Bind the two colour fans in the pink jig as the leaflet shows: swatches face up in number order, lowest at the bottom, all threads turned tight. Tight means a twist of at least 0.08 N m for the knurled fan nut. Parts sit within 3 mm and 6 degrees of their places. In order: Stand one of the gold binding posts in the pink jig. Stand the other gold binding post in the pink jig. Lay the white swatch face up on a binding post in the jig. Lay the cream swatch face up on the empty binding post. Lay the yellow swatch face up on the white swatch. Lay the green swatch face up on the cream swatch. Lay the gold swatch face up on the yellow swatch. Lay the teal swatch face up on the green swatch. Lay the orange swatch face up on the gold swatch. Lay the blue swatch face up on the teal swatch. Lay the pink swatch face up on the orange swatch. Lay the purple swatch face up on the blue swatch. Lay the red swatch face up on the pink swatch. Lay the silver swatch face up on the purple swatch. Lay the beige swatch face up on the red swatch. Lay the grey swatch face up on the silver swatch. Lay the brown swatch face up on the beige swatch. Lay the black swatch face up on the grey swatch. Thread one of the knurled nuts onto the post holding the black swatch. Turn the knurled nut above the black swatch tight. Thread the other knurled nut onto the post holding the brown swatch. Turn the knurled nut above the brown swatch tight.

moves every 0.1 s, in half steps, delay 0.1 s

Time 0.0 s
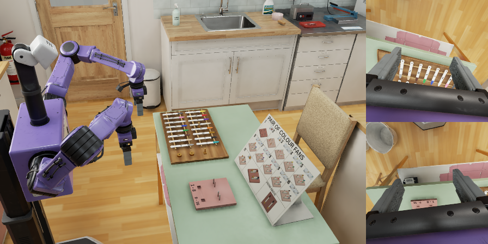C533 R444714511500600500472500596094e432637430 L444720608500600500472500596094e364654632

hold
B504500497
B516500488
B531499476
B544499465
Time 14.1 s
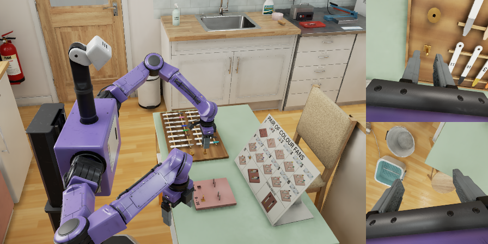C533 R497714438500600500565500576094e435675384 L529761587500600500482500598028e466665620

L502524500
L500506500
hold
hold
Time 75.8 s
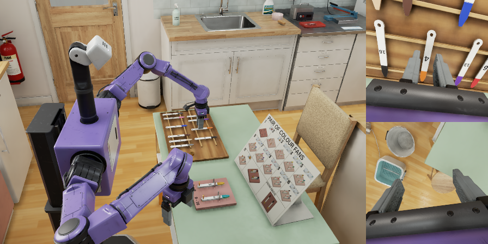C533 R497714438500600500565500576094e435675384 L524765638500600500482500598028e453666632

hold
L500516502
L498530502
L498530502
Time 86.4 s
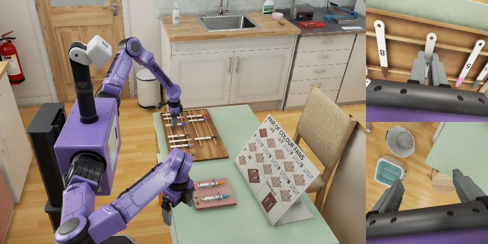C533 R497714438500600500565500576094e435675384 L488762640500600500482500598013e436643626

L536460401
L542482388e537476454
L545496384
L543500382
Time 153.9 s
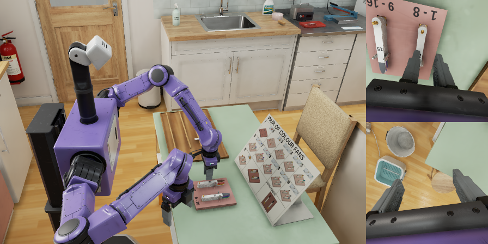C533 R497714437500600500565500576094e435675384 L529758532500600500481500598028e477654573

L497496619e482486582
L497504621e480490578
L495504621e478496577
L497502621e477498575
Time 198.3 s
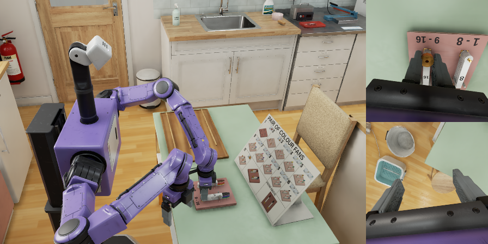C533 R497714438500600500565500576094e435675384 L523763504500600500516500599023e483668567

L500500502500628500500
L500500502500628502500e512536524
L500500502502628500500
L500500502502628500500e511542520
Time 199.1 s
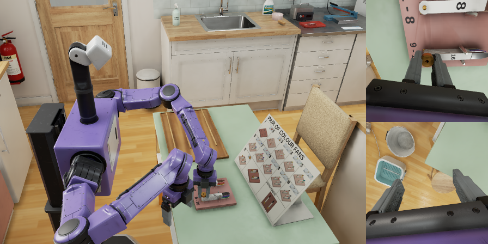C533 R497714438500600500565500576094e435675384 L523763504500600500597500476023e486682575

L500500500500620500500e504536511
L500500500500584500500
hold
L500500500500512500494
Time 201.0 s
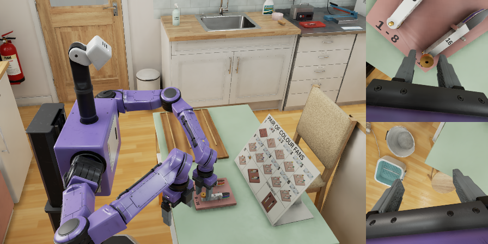C533 R497714438500600500565500576094e435675384 L523762505500600500576500435042e487684577

L480458555500486500500e491468563
L473474574500472500500e487472575
L469490586500462500500
L468498588500458502500
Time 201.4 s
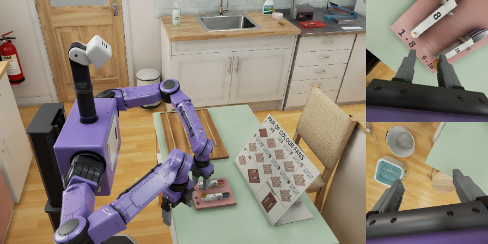C533 R497714438500600500565500576094e435675384 L519756517501600500584499446042e484679590

L466502588500456502500
L466504588502454502500e469480576
L466504588502454502500e465484575
L466504588502454502500e461486572
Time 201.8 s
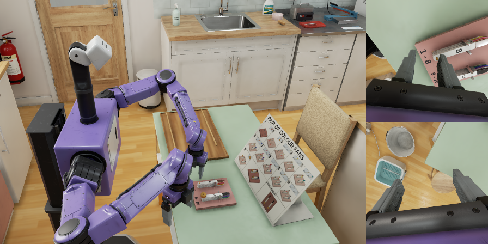C533 R497714438500600500565500576094e435675384 L514757531501600500595499468042e480675601

L467504586500454502500e457486572
L467504586500454500500e453488569
L468504588500454500500e450494566
L466504588502454502500e446498566
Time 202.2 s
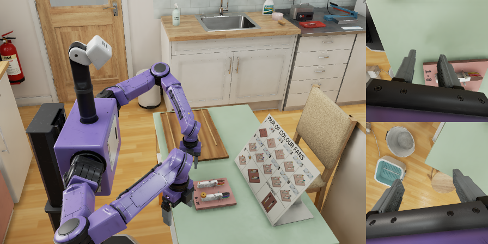C533 R497714438500600500565500576094e435675384 L508757547501600500600499497042e473673615

L468502588502454502500
L467504586502454502500
L469504586502454500500
L469506586502456500500
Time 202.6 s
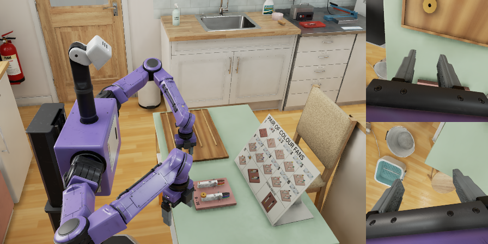C533 R497714438500600500565500576094e435675384 L503758563500600500597500526042e462672627

L469514584500456500500e425522558
L470524578500458502500e433532549
L478534557500470502500
L488538534
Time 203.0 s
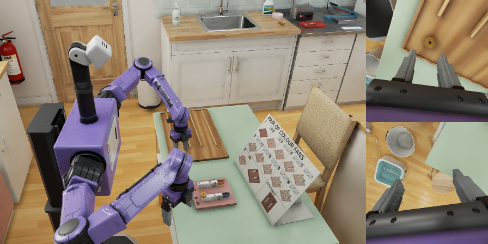C533 R497714438500600500565500576094e435675384 L497762579500600499585500553042e447677639

L493528515502496500500
L497514504
hold
hold
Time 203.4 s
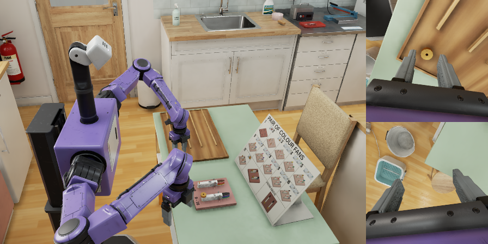C533 R497714438500600500565500576094e435675384 L496765580500600500584500554042e446678640

hold
L500520502
L500536502
L500536502
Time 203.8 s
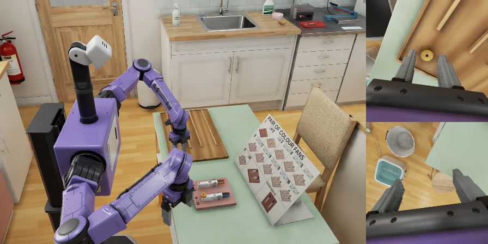C533 R497714438500600500565500576094e435675384 L496767581500600500584500554042e446678640

L500520502
hold
hold
hold
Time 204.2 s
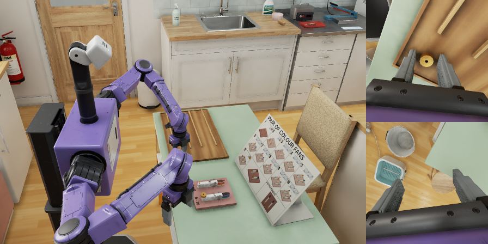C533 R497714438500600500565500576094e435675384 L496771581500600500584500554042e448680639

L500500498500500500460
L500500500500500500460
L500500500500500500475
hold
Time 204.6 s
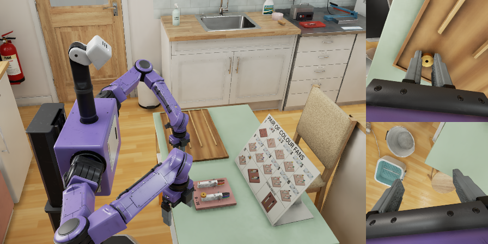C533 R497714438500600500565500576094e435675384 L496771581500600500584500554022e448680639

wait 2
L500476500500496500500
L500450498500490500500
L504430490500478500500
L508426479500466500500e501472492
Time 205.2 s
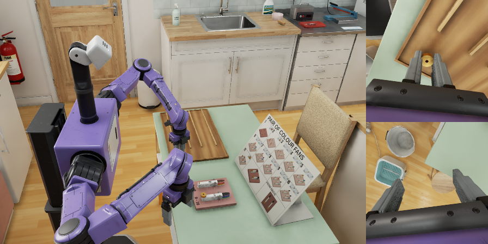C533 R497714438500600500565500576094e435675384 L496765581500600500582500557022e447678640

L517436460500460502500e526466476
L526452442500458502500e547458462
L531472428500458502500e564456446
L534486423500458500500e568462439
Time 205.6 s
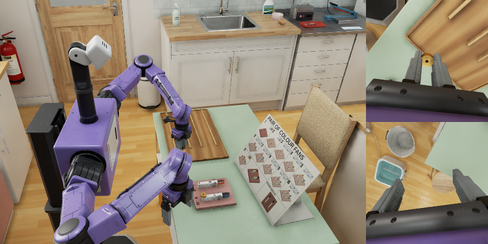C533 R497714438500600500565500576094e435675384 L499755573500600500565500576022e450672636

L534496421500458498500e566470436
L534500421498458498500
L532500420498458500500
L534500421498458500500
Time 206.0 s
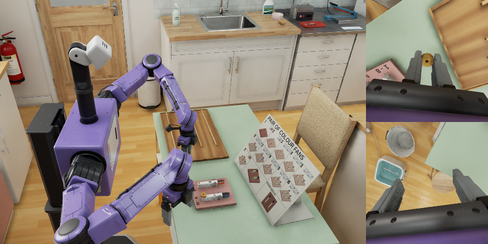C533 R497714438500600500565500576094e435675384 L506754556500600500539500592023e465664620

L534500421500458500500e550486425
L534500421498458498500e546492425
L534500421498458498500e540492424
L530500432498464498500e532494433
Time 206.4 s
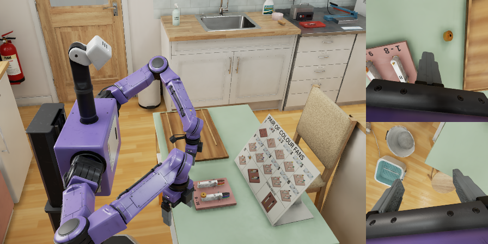C533 R497714438500600500565500576094e435675384 L512753541500600500512500599000e474662606

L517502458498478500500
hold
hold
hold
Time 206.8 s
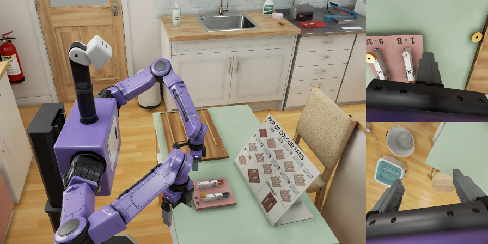C533 R497714438500600500565500576094e435675384 L515754536500600500503500600000e476661601

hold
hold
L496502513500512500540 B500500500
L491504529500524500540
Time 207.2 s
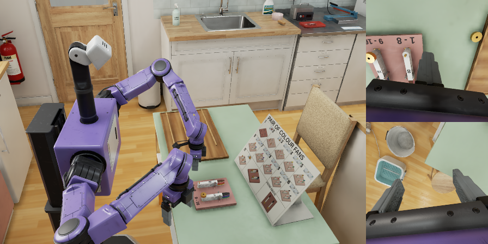C533 R497714438500600500565500576094e435675384 L514754536500600500505500600009e476662601

L487504538500536500533
L485504540500540500500
L485504538500544500500e484518544
L487504538500544500500
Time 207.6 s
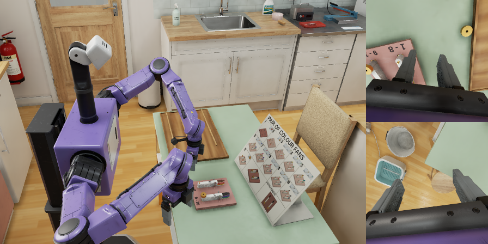C533 R497714438500600500565500576094e435675384 L512755543500600499525501597042e474663607

L487504538500546500500
L487504538502544500500
L485506538502544500500
L485506538500544500500e479520539
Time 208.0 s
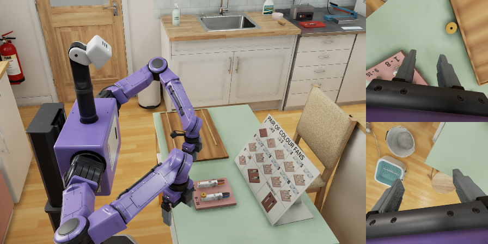C533 R497714438500600500565500576094e435675384 L510755551500600500555500584042e470666616

L485506538500544500500e477522541
L487506538500544500500e475522540
L487510538500544500500
L488512536500546500500
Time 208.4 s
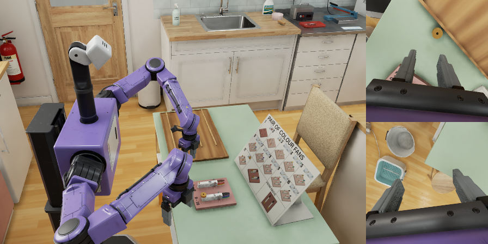C533 R497714438500600500565500576094e435675384 L507757558500600499577500564042e465670624

L488518532500544500500
L489522529502544500500
L492530525502544500500
L494532521500544500500e491528517
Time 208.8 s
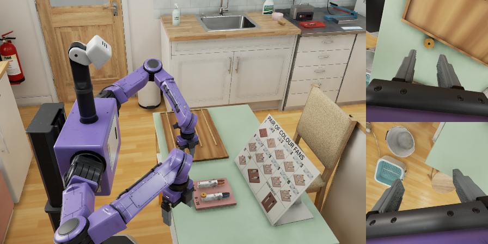C533 R497714438500600500565500576094e435675384 L505761563500600500592500540042e462674628

L496536513500536500500e496528511
L497534508500526500500e501526506
L498524502e504516501
Le502506500
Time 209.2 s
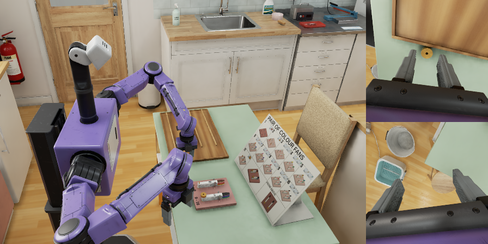C533 R497714438500600500565500576094e435675384 L505767565499600500598501522042e462679629

L500502500
L500500500
hold
L500504500
L500520500
L498536502
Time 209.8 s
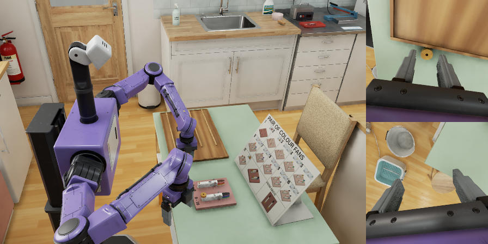C533 R497714438500600500565500576094e435675384 L505767565500600500598500522042e462679629

L498534502
L500520500
hold
L500502500
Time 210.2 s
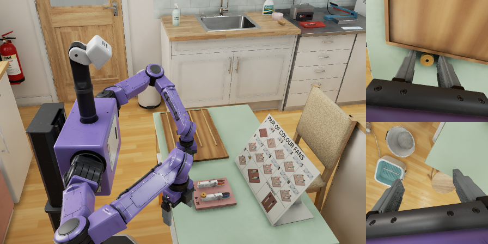C533 R497714438500600500565500576094e435675384 L505773565499600500598501522042e463681628

hold
L500500500500500500460
L500500500500500500460
L500498500500500500477
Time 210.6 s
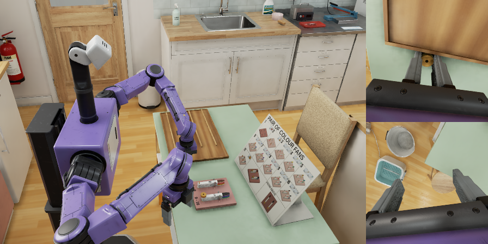C533 R497714438500600500565500576094e435675384 L505773565500600500598500522022e463681628

hold
hold
L500500500
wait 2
L500480500500494500500
L500458500500486500500
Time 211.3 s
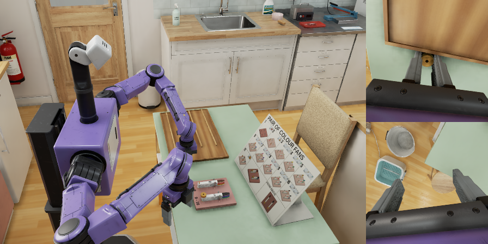C533 R497714438500600500565500576094e435675384 L505773565500600500598500522022e463681628

L500442498500474500500
L501442496500464500500e487476506
L504444490500458500500e494476497
L507446483500456500500
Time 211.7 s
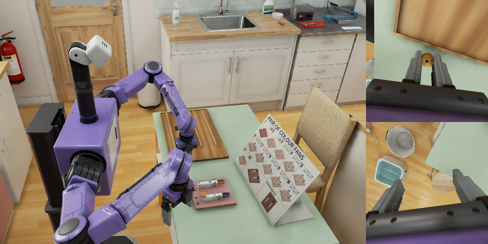C533 R497714438500600500565500576094e435675384 L505763565500600500592500539022e461676629

L511454470500456500500
L513462460500456500500
L517476450500456500500
L519486447500458500500
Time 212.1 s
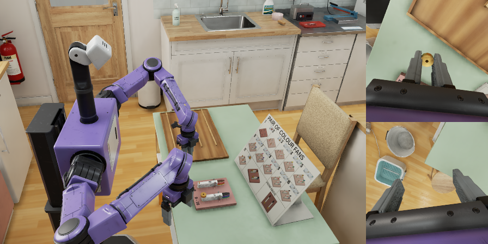C533 R497714438500600500565500576094e435675384 L507755559500600500577500564022e464669624

L521494447500458500500e537484450
L522498445500456500500e535488451
L520498445498456500500
L520500445498456500500
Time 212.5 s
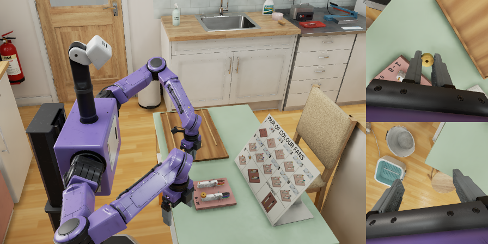C533 R497714438500600500565500576094e435675384 L510754550500600501560500580022e470666616

L520498445498458500500
L520500445500456500500
L520500445500456500500
L522500445500456498500e522494443
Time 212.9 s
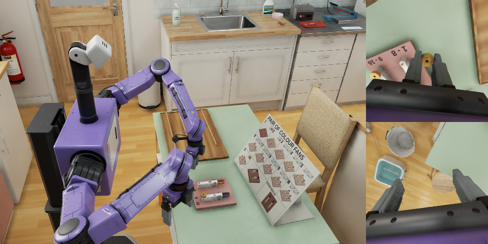C533 R497714438500600500565500576094e435675384 L514754539500600500531500595022e476663603

L522500445500458498500
L519500447498460500500
L517498450498468500500
L516498456498480500500
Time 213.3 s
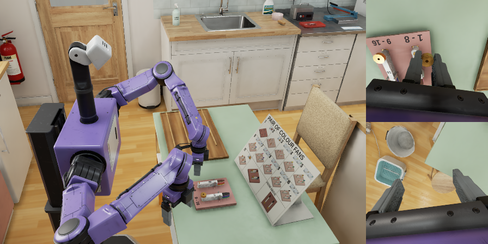C533 R497714438500600500565500576094e435675384 L518754530500600500508500600022e479662594

L511500471
hold
hold
hold
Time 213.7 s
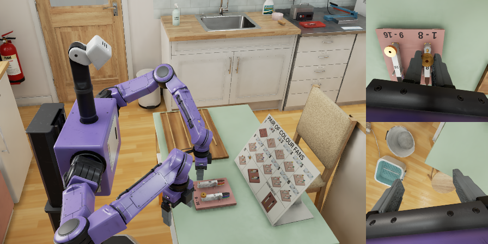C533 R497714438500600500565500576094e435675384 L520754524500600500499500600022e480663589

hold
hold
L500514500
L500530502e508520499
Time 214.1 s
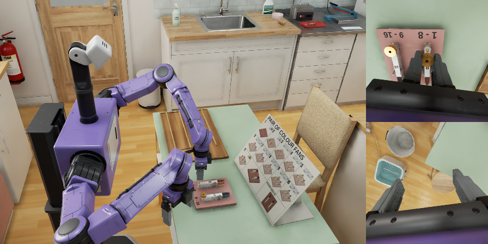C533 R497714438500600500565500576094e435675384 L520754524500600500499500600022e480663589

L498538502
L498534502
L500524500
L500518500
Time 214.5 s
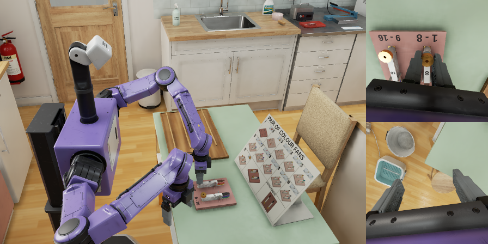C533 R497714438500600500565500576094e435675384 L520760524500600500499500600022e481666588

hold
L500504500500506500500
L500500500500544500500
L500500500500586500500e504528521
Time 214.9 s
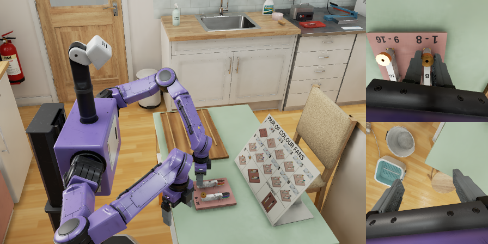C533 R497714438500600500565500576094e435675384 L520762524500600500502500600022e482667588

L500500500500614500500
L500500502500624500500e505542527
L500500500500626500500
L500500500500626500500e504544523
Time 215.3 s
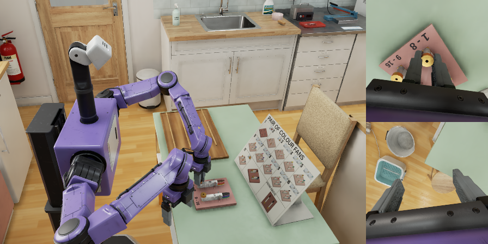C533 R497714438500600500565500576094e435675384 L520762524500600500574500567022e483674592

L500500500500624500500
L500500500500624500500
L500500500500624500500e502538513
L500500500500624500500
